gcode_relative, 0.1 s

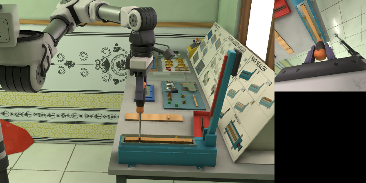R 576 -24 1060, 0 0 -100, -48 -88 0, 31. Base. Camera 311 -921 1423, 25 90 -36, 96 -27 1

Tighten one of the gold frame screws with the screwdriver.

G91 G1 X0.2 Y0.8 Z-0.3 A0.2 B0.2 C12.4 S22.0
